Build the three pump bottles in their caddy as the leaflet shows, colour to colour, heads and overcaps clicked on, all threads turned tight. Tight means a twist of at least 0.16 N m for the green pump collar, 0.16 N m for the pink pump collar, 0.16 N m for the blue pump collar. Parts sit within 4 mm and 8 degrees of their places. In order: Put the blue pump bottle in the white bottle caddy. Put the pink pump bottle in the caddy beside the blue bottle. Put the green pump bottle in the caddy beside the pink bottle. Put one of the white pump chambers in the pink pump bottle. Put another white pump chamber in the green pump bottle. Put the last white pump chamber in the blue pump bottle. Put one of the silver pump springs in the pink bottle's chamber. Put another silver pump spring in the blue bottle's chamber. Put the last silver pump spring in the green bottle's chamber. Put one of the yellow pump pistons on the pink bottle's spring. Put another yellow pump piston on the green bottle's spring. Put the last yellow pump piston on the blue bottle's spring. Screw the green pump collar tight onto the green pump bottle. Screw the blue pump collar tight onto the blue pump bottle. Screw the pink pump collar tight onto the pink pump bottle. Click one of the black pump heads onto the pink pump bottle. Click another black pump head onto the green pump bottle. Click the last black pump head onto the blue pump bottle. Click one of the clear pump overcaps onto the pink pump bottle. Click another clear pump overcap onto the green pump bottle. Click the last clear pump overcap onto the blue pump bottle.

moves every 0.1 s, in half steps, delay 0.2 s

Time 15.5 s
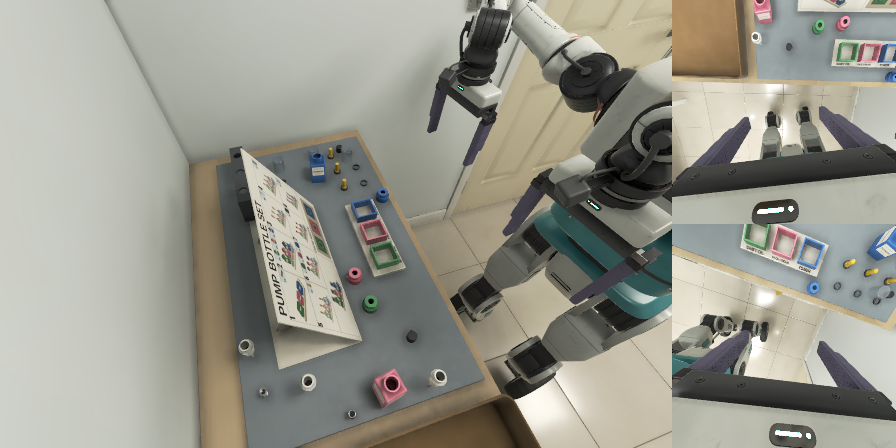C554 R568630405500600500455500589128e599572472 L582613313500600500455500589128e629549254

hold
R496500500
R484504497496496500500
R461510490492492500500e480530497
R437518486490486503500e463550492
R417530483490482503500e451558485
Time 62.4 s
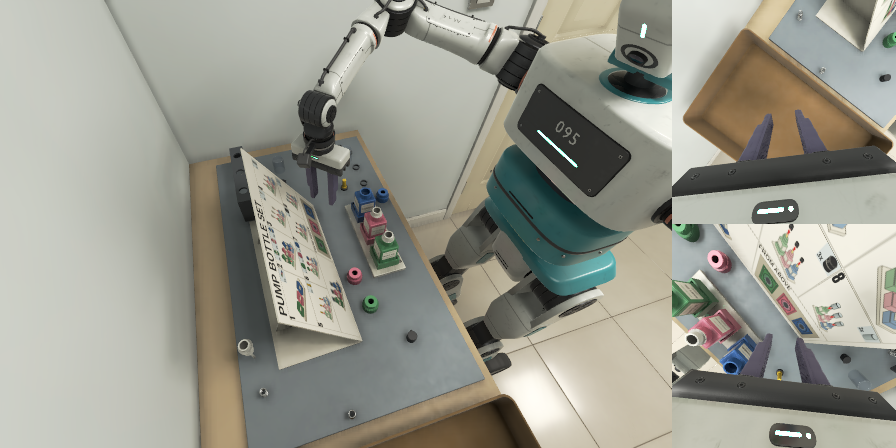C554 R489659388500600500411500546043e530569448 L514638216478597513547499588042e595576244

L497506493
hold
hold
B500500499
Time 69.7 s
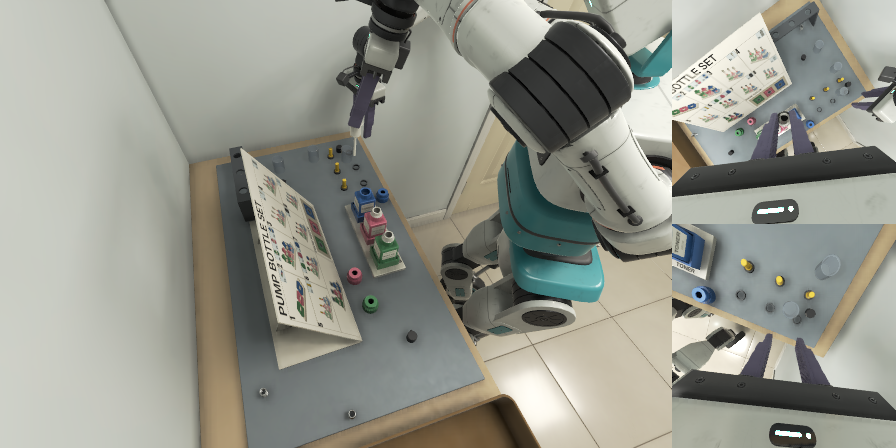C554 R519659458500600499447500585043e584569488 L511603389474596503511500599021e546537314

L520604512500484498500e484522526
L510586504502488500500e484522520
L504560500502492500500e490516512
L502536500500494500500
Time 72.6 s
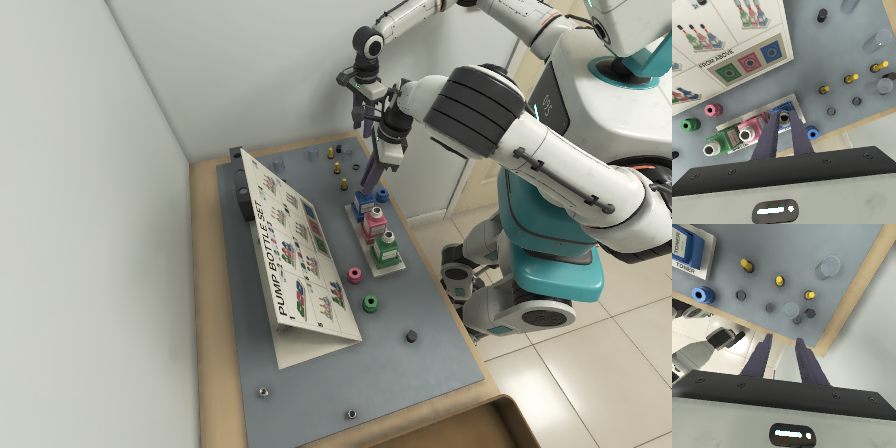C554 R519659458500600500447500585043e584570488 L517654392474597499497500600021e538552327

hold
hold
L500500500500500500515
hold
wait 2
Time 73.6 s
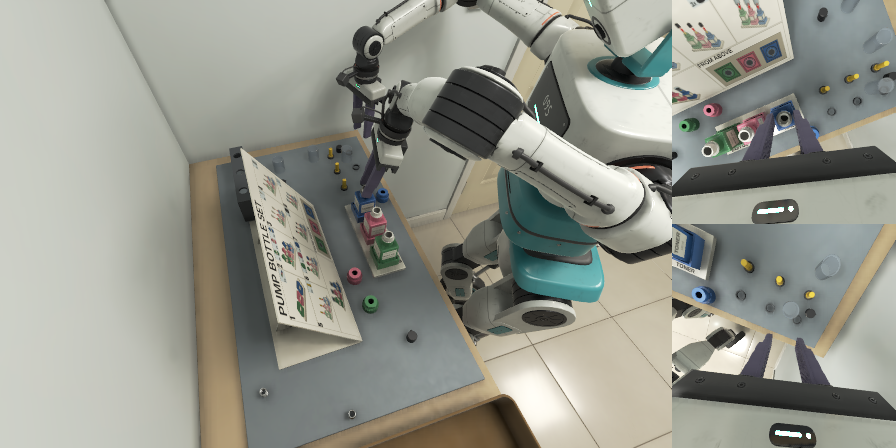C554 R519659458500600499447500585043e584569488 L517654392474597499496500600036e537552327

L492448482500508498500
L481434448500522494497
L469434420500530492500e507482388
L463442404498534490500e511492382
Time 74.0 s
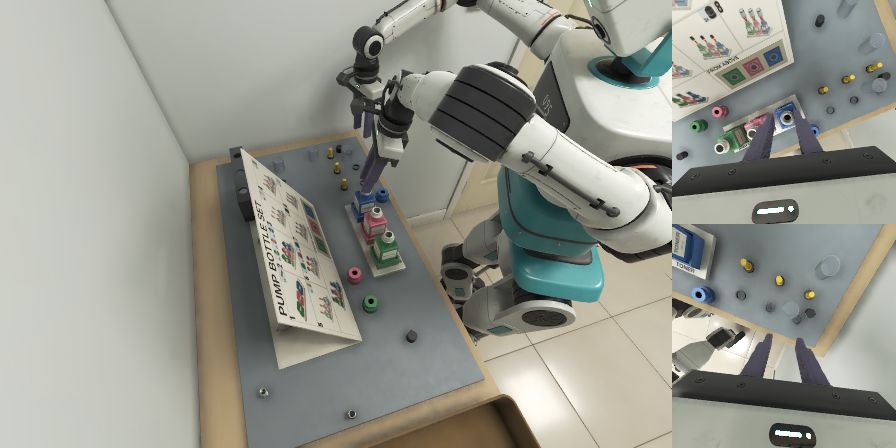C554 R519659458500600499447501585043e584569488 L515644387476597501504500600036e538549317

L463448400496534490500e513506386
L461452398496534492500e517514396
L459456396496536492500e523516406
L459456396496536492500
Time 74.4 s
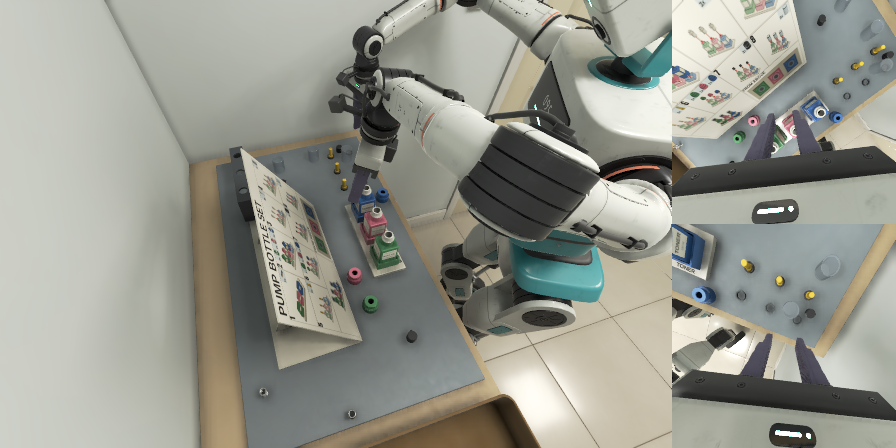C554 R519659458500600499447501585043e584569488 L507632365483598506530499596033e542549291

L461456396494534492500
L461456394492534494500
L459456394492536494500e520512458
L459458394494536494500e516506470
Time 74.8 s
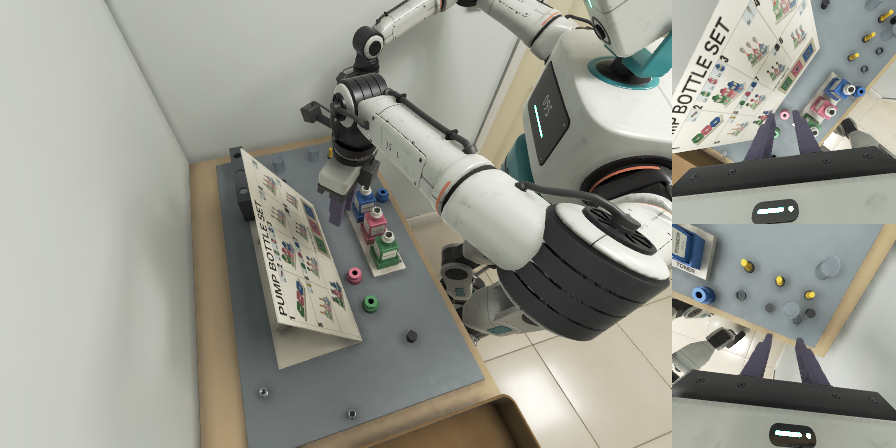C554 R519659458500600499447501585043e584569488 L498622342491599507554499584033e547554275

L459460394492536494500e512506478
L457462392492536494500e506506488
L459468400492532496500e502502496
L467478414492528496500
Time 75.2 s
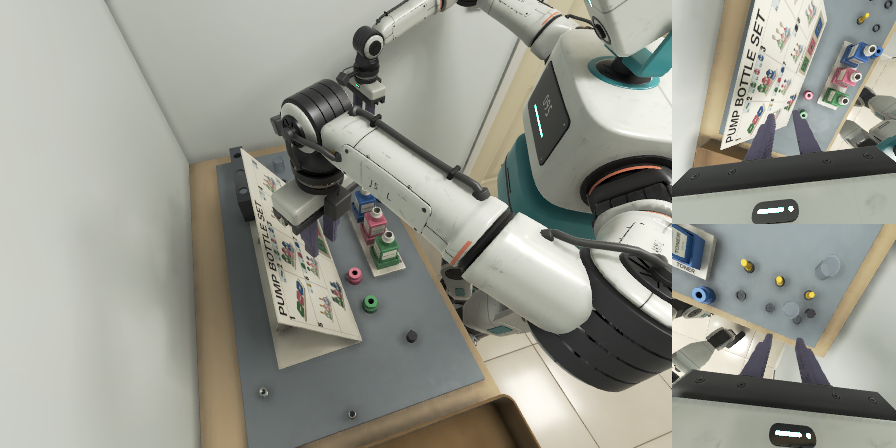C554 R519659458500600499447500585043e584569488 L488612315498600504576499565033e550556269

L475488434494522498500
L482502458494514500500
L490506478496506500500
L496504494498502500500
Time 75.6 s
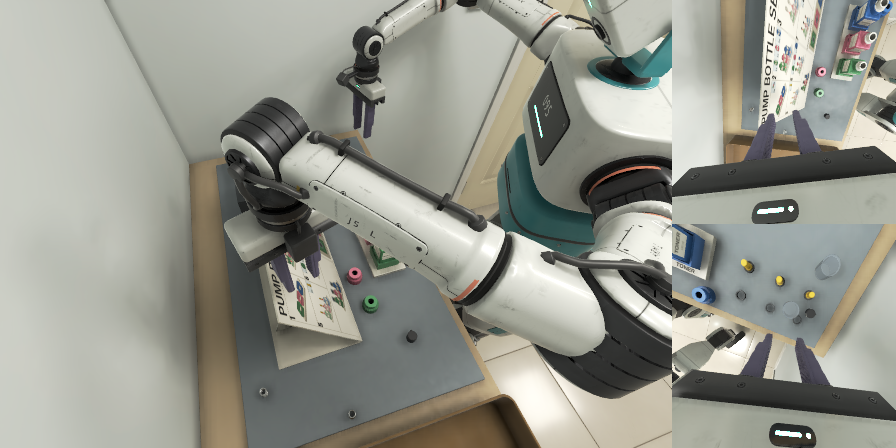C554 R519659458500600499447500585043e584569488 L484611302500600501585499553033e550557269

hold
hold
hold
B500500505
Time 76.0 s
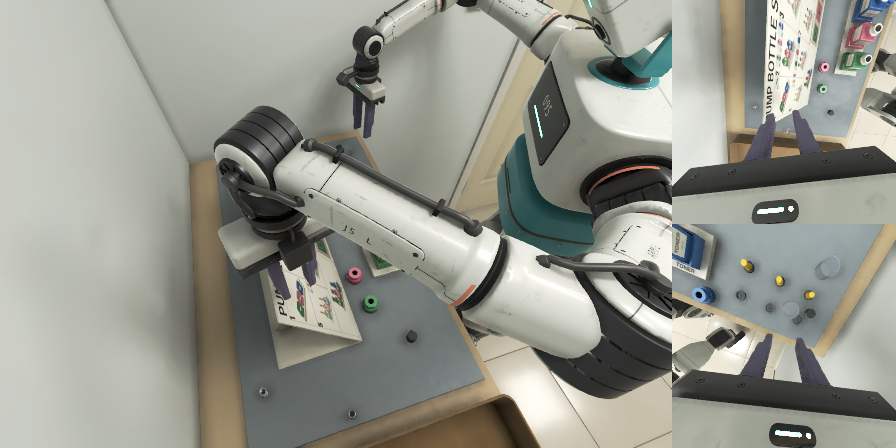C554 R519659458500600499447500585043e584569488 L484611302500600500585499553033e549558269

B500500518
L500500498 B500500535
R498500496 B500500550
L502500496 B500500559
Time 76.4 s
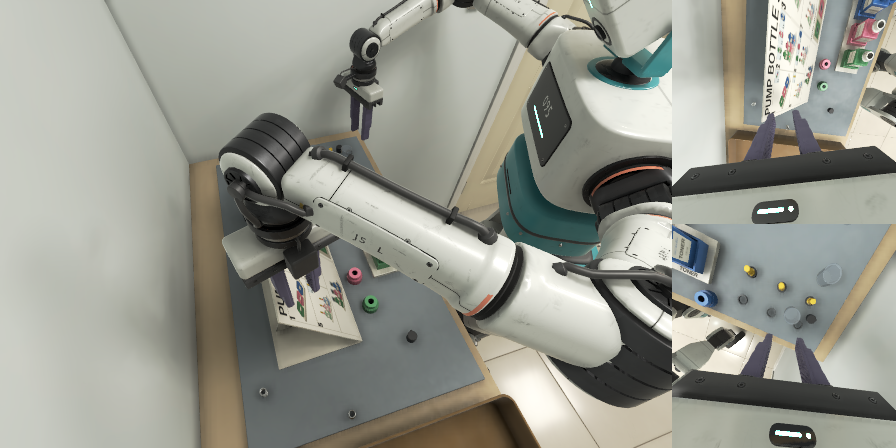C554 R512659449500600499441501581043e577569486 L489611291500600500581500559033e555557265

L502500496 B500500559
B500500552
L500500502 B500500539
B500500522
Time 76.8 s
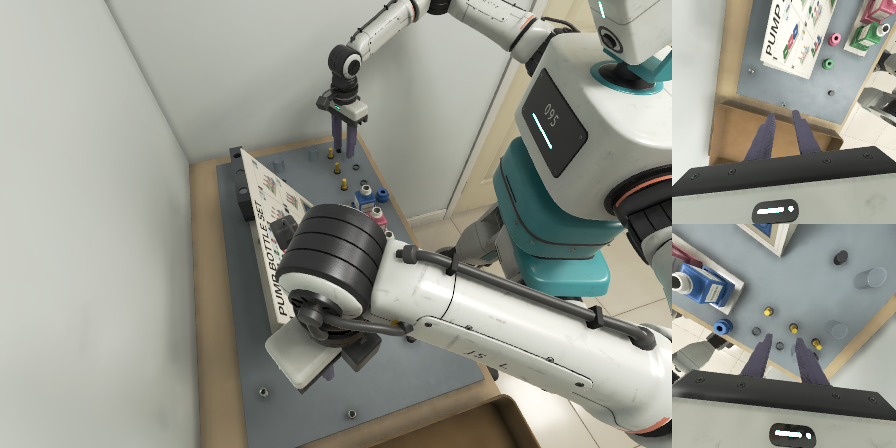C554 R501659429500600500429500571043e558570474 L503611270500600500571500571033e575558253

R501500502 L497500503
R501500504 L496500505
hold
hold
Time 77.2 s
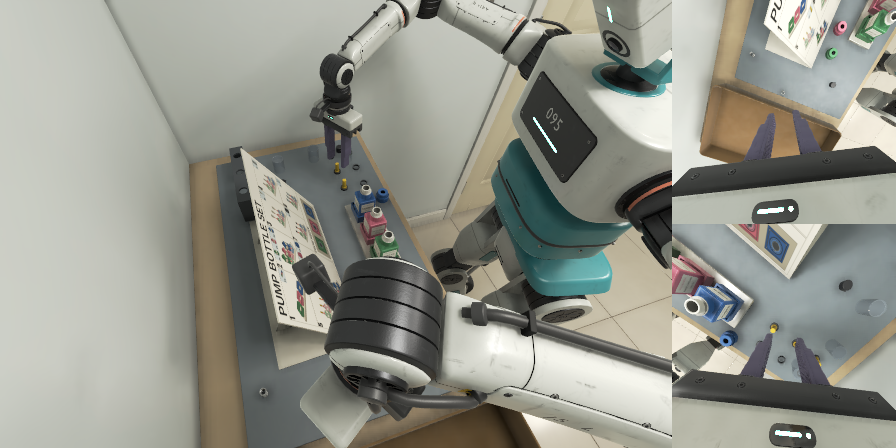C554 R499659425500600500427500568043e554569471 L506611266500600500568500573033e579558251

hold
hold
hold
L500522500
L500548500
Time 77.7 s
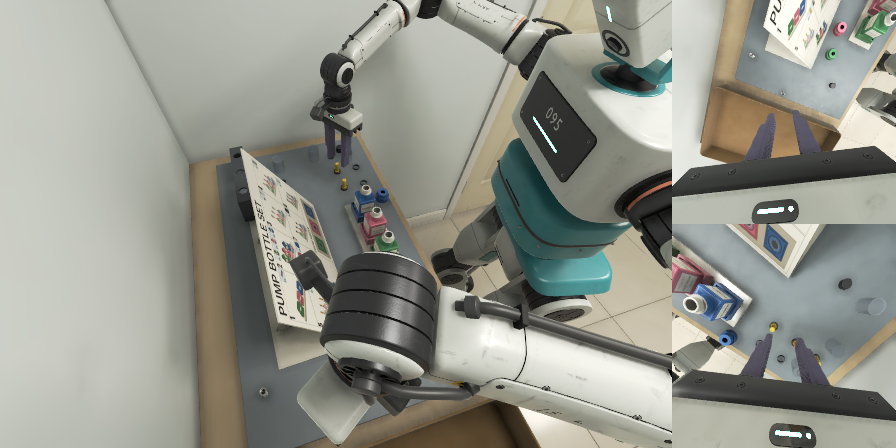C554 R499659425500600499427500568043e554570472 L506611266500600500568500573033e579558251

L500584500
L500610500e503536482
L500624500e500538485
L499626502e497540489
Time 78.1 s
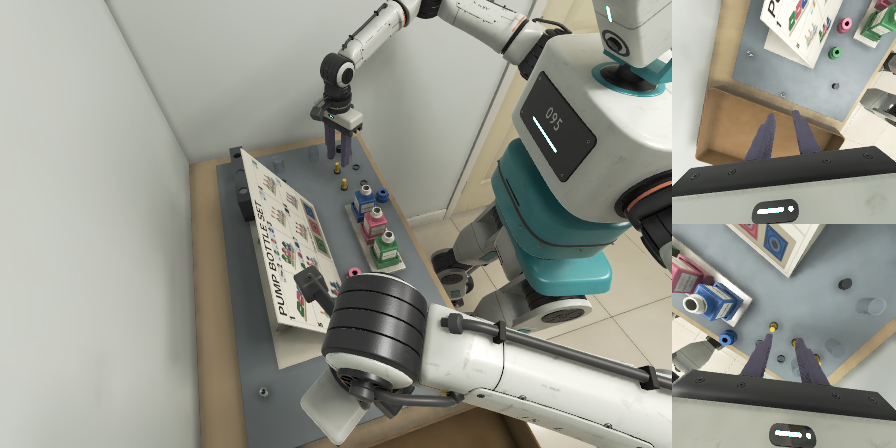C554 R499659425500600499427500568043e554570472 L506628266501600500568500573033e579564248

L500628500e492544492
L500622500e488542497
L500606500e487536501
L500588500
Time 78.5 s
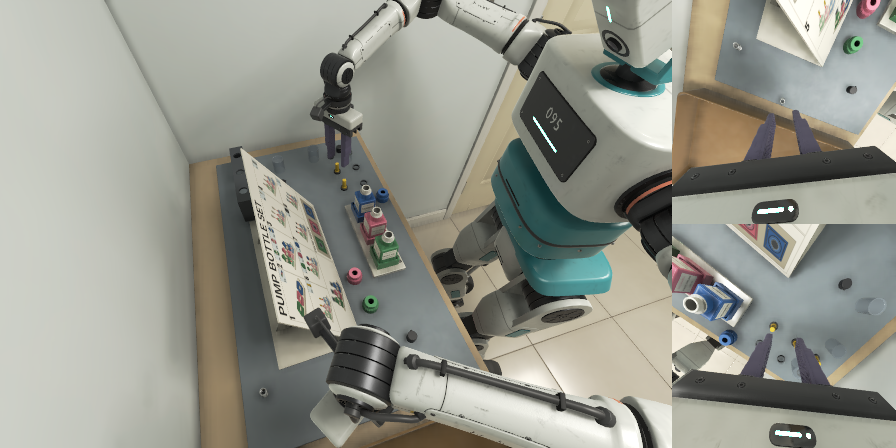C554 R499659425500600499427500568043e554570472 L506653266501600500568499573033e577573247

L498560499
L500536500
L500514500
hold
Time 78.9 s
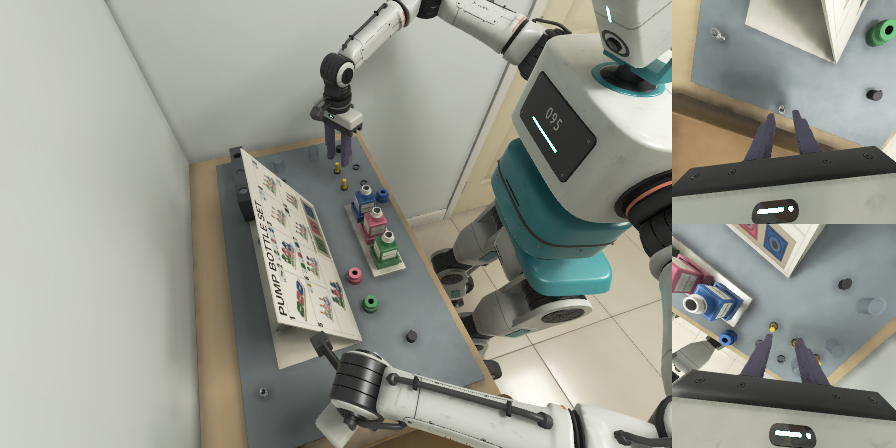C554 R499659425500600499427500568043e554570472 L506670266501600500568499573033e575578247

hold
hold
L499500502
hold
hold
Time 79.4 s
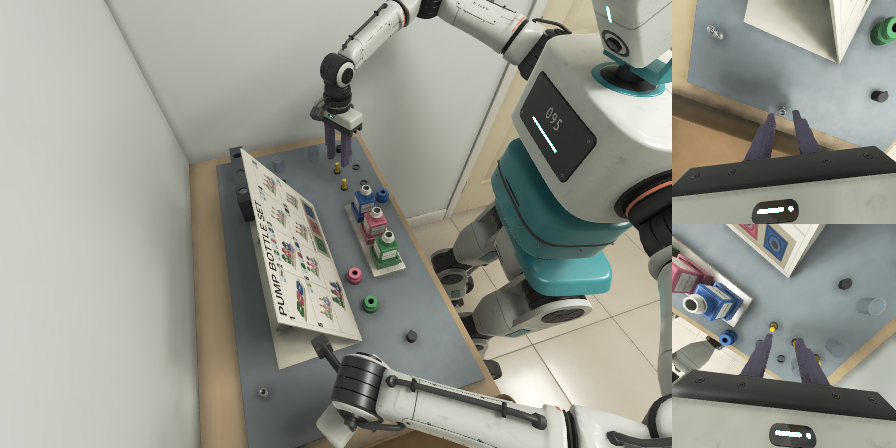C554 R499659425500600499427500568043e554570472 L506671266500600500568500573033e575579247

hold
L496508499
L494516498
L496526499
L499532498
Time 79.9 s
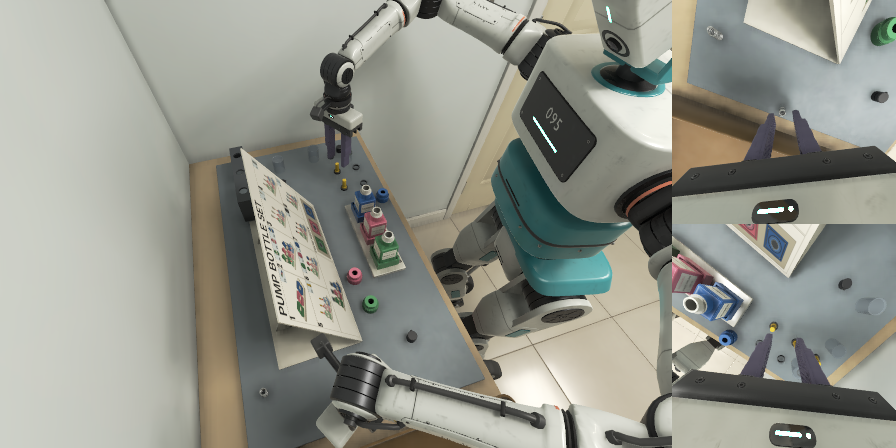C554 R499659425500600499427500568043e554570472 L506672266500600500568500573033e574579248

L500528500499502502500
L500520500499502502476
L500510500
L500504500
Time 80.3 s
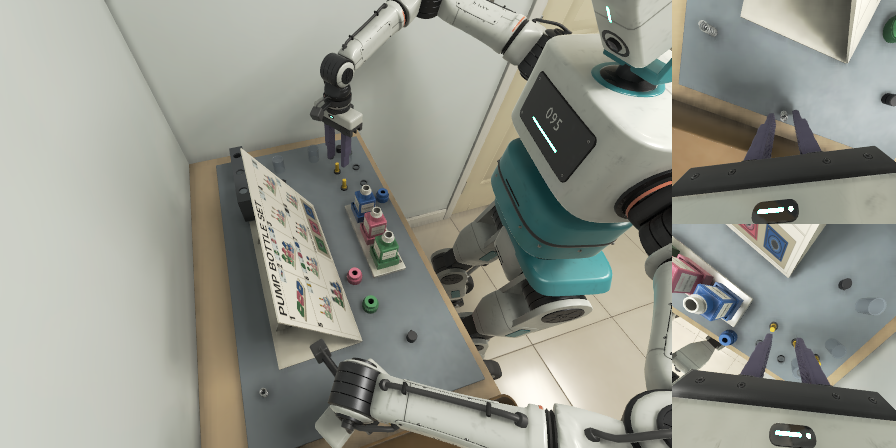C554 R499659425500600499427500568043e554570472 L506678266500600500569500573033e573582248

hold
hold
hold
L500496500
L500480500
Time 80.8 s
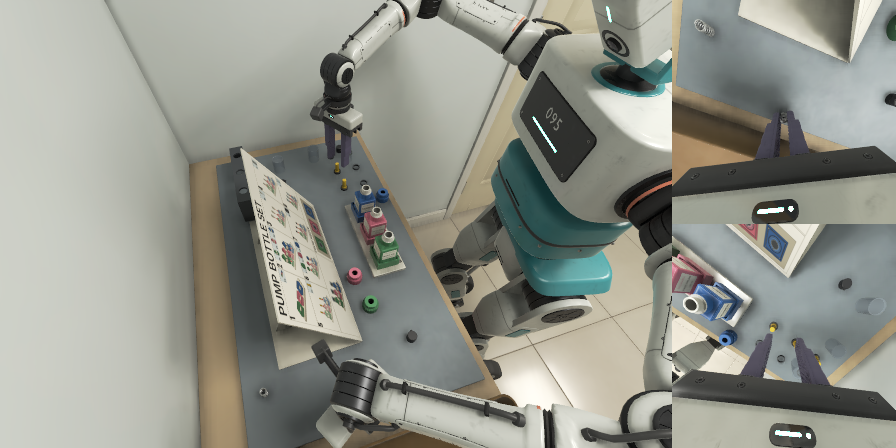C554 R499659425500600499427500568043e554570472 L506679266500600500569500573013e573582248

L501456504e507474498
L504428522500502500500
L508410546501504498500
L514420575499508498500
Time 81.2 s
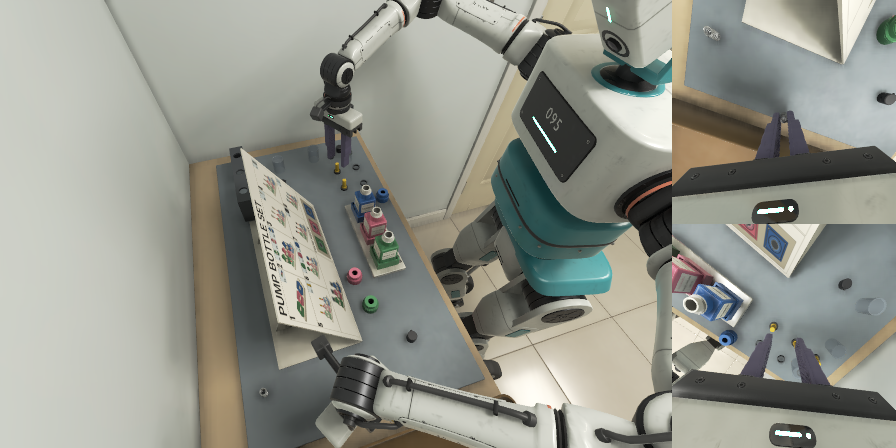C554 R499659425500600499427500568043e554570472 L506670268499600500569501572013e575578247

L516440598501508498500
L518456611501508498500e478468527
L519464616500508500500e471466536
L521472618500508500500e468472539
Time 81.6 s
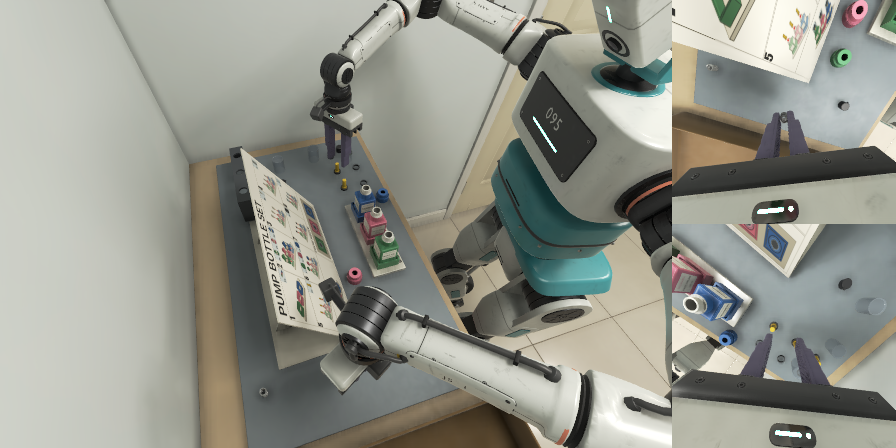C554 R499659425500600500427500568043e554570472 L509655288500600500573500568013e572570251

L520478620502508499500e462478545
L521480618502508499500e460480553
L521482618502508501500e460480559
L520482620500508500500e461480566
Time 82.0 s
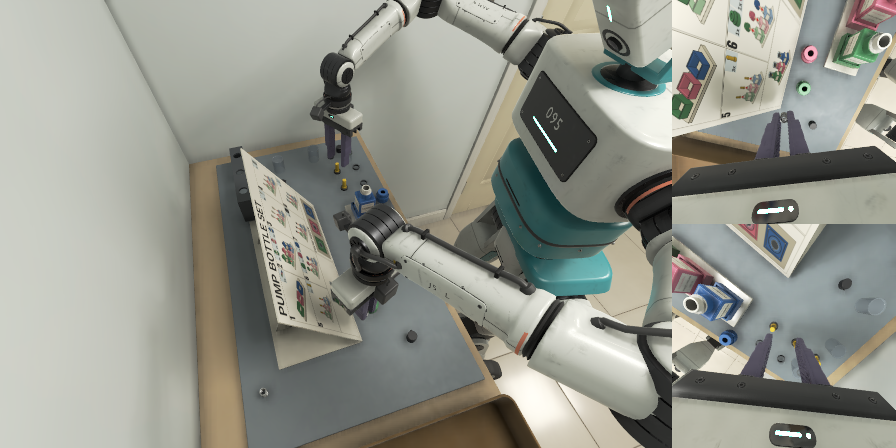C554 R499659425500600500427500568043e554570472 L513650314500600499577500564013e564565261

L520482620500508500500e460482574
L520486620502508499500e463486579
L520486620502508501500
L520486620502508501500
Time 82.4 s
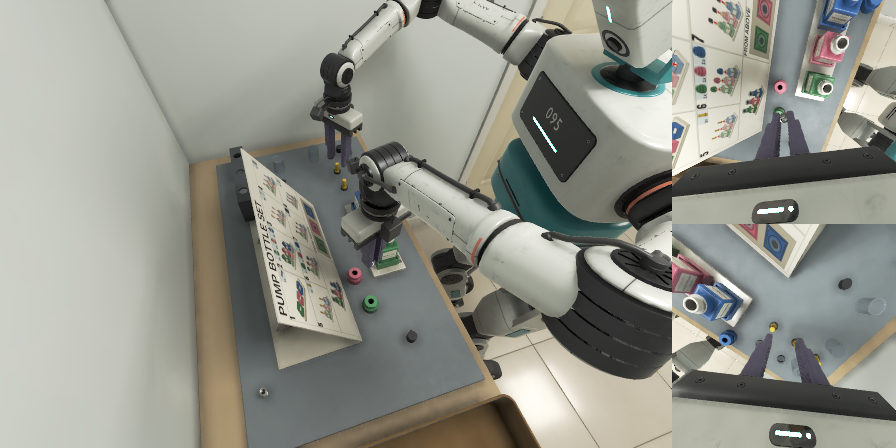C554 R499659425500600500427500568043e554570472 L518646343500600499581500558013e555561278

L519490616502506501500
L517496601502506501500e483498582
L515502581500506500500e490496572
L510508555
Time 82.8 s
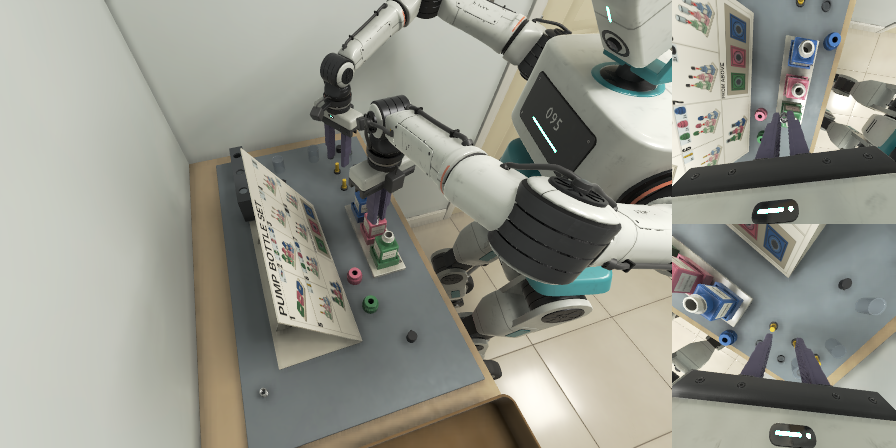C554 R499659425500600500427500568043e554570472 L522644365500600499584500555013e549560297

L506512531502502501500
L501510513
hold
hold
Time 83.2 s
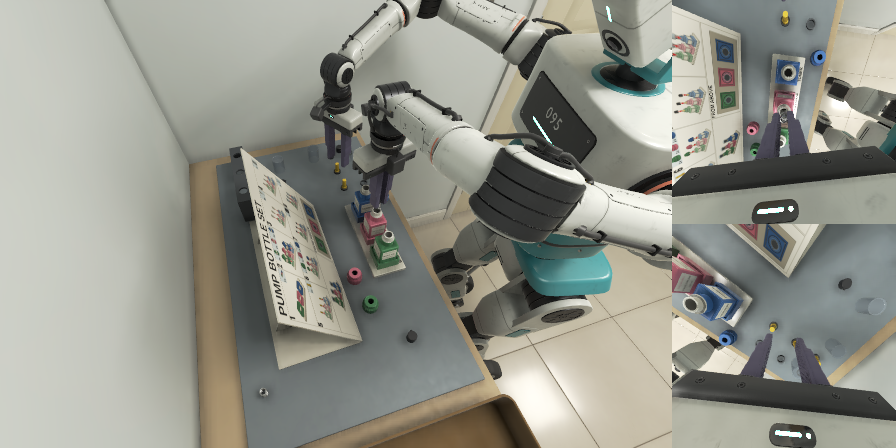C554 R499659425500600500427500568043e554570472 L523646373500600500585500553013e548561305

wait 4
L500502500
L501506498
L501512498
L498516499
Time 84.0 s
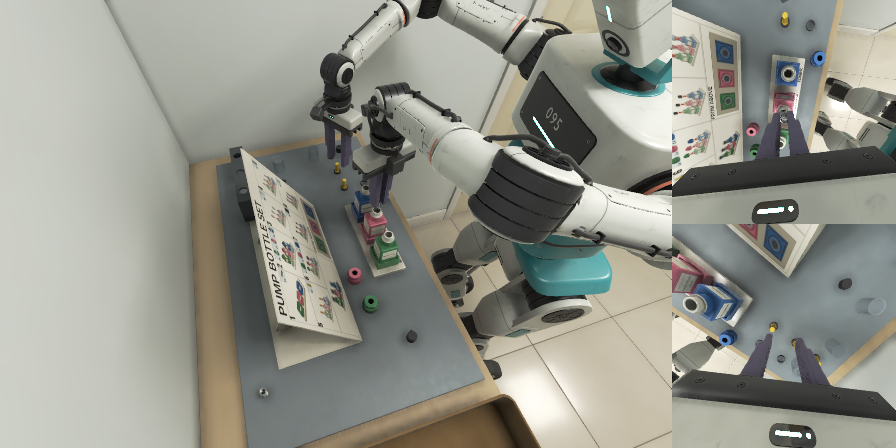C554 R499659425500600499427500568043e554570472 L523646373500600500585500553013e548561304

L500520500
L500520500
L500516500
L500512500
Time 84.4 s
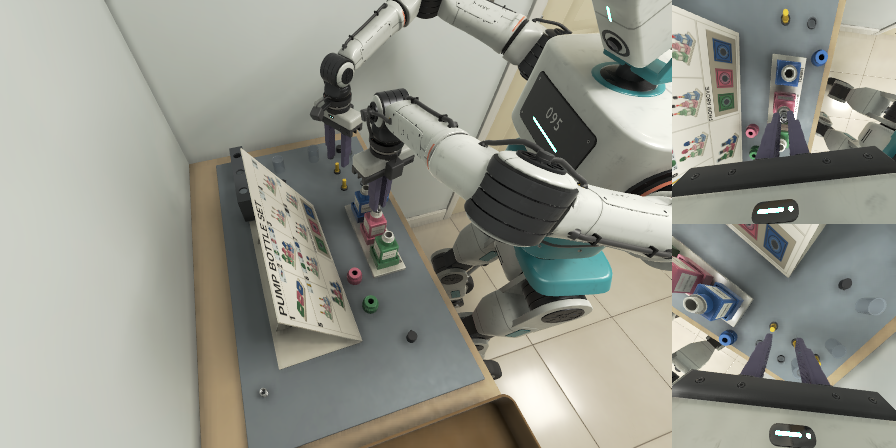C554 R499659425500600499427500568043e554570472 L523650373500600500585500553013e547563305

L500508500
hold
hold
hold
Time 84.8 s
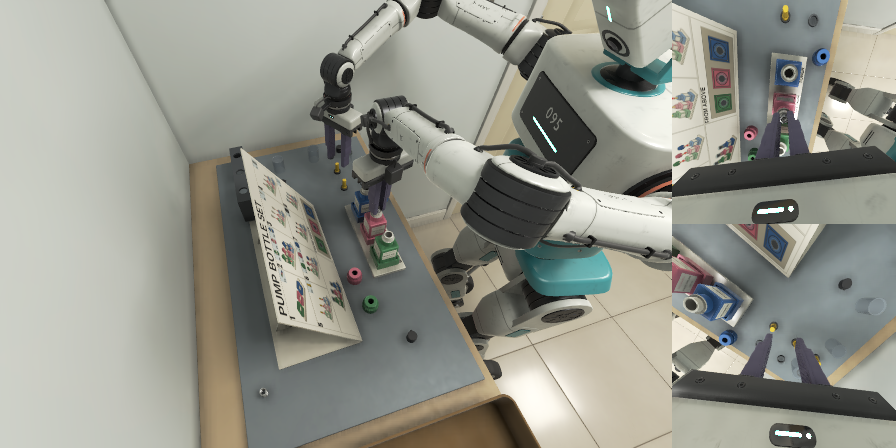C554 R499659425500600499427500568043e554570472 L523652373500600500585500553013e547564305

Re501510504
Re499528510
Re500540515
Re502544515
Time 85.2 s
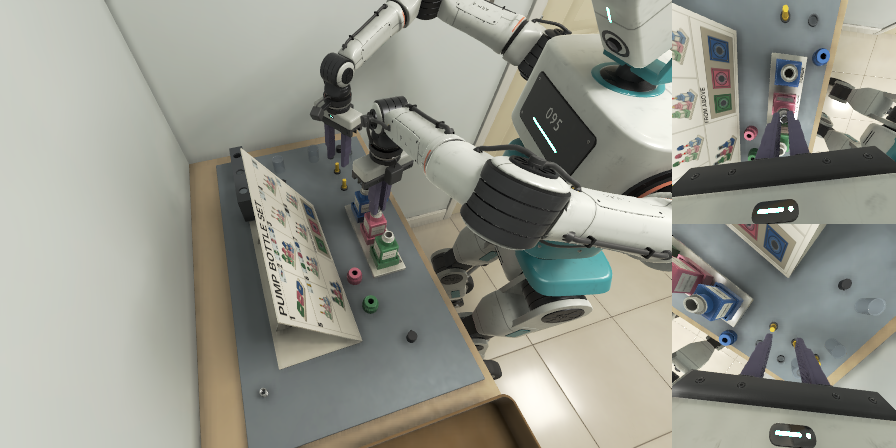C554 R499659425500600500427500568043e554572473 L523652373500600500585500553013e547564305

Re503546513
Re503546511
Re500546506
Re499544504
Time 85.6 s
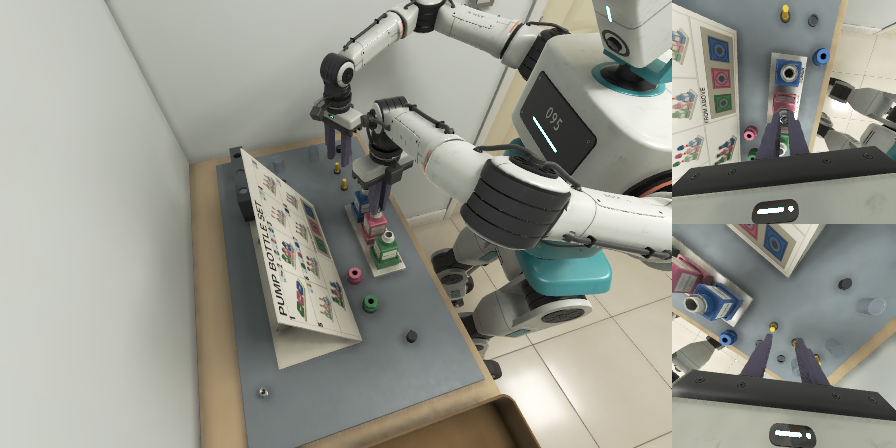C554 R499659425500600499427500568043e554582475 L523652373500600500585500553013e547564305

Re501538502 Le500504500
hold
hold
hold
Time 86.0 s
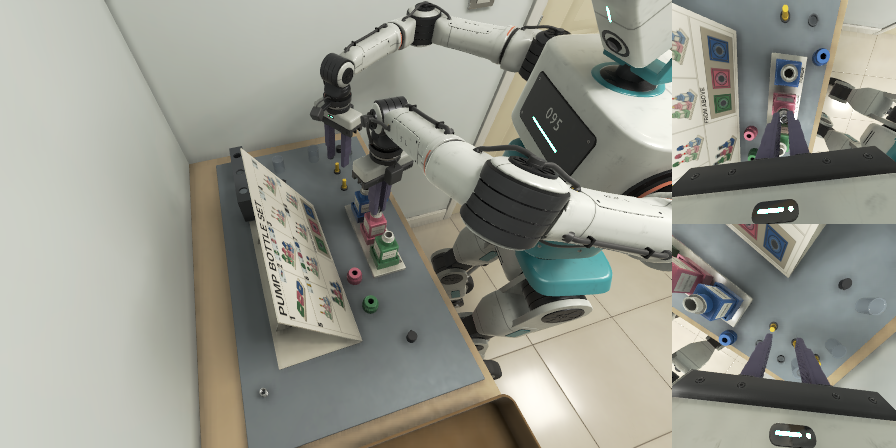C554 R499659425500600499427500568043e555590476 L523652373500600500585500553013e547564305

L500500500500500500514
hold
hold
hold
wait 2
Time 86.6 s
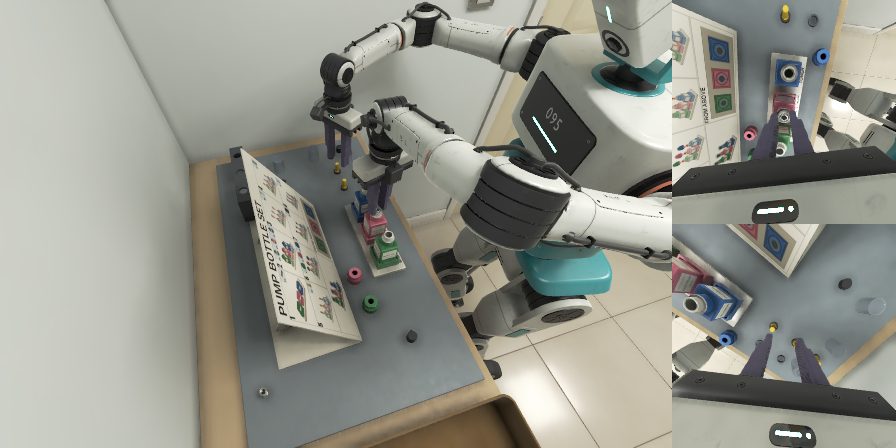C554 R499659425500600500427500568043e555589476 L523652373500600500585500553027e547564305

R500500500500500500490
R485502500495504505500 L500486500
R463506500488514513500 L500466500
R429510501478526525500 L480464476e507480481
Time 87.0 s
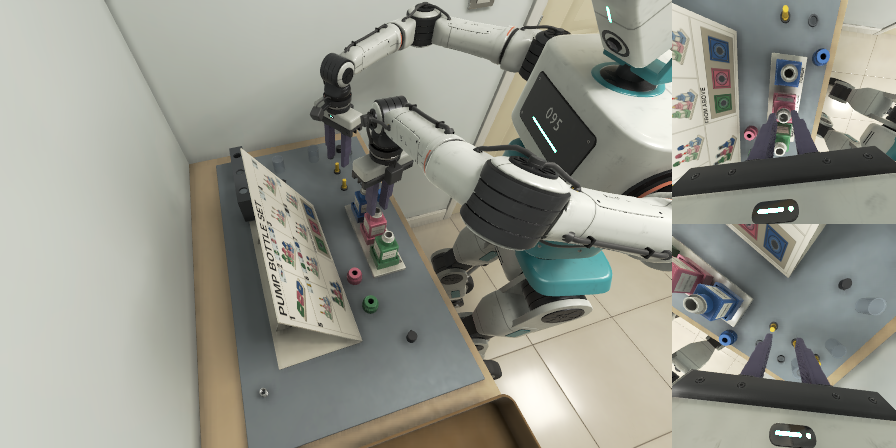C554 R498659425499600498428500569043e555590476 L523651373500600500585500553027e547564304

R390512500468538541500 L453480439e506492458
R368516504465546550500 L435508413e501516444
R359516508467548557500 L427532405e499532446
R361514513473548559500 L434542417e499532458
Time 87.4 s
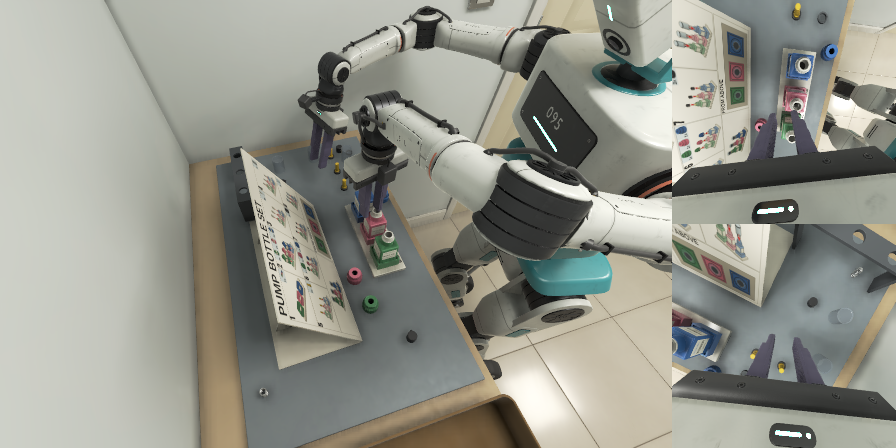C554 R477662425470594482448500586033e559595480 L515647362500600500585500553027e548563296

R370512513479546559500 L450544436e497530472
R382514512486542556500 L465540455e496526484
R399516511490536551500 L479532471e499516489
R423516509492528543500 L491522487
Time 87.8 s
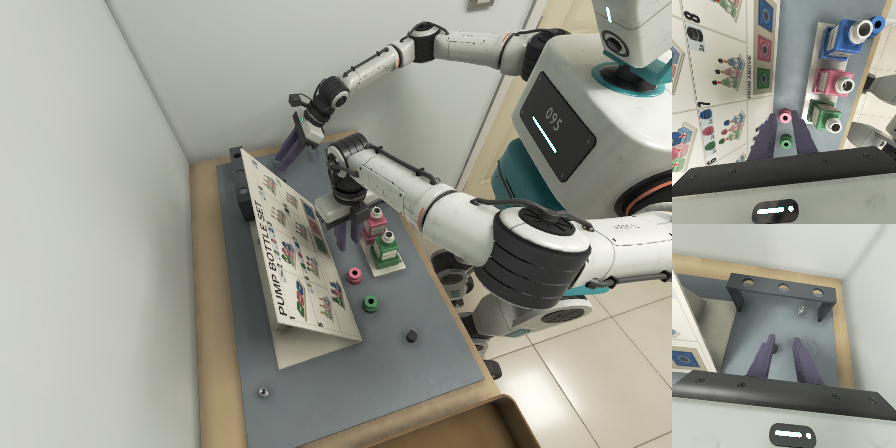C554 R448666428429569486480499598033e558605477 L503656347500600500585500553027e548570289

R455516506496520530500 L499510498500500500500
R478512504499512516500
R491506502
hold
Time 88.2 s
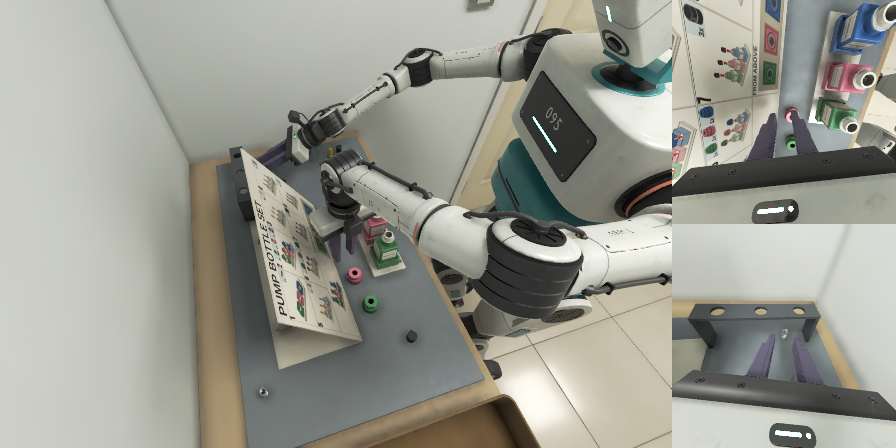C554 R437669430414551497496500600033e557616470 L502659345500600500585500553027e548571289

R500498500499500502500 L499500502
hold
R500500500
hold
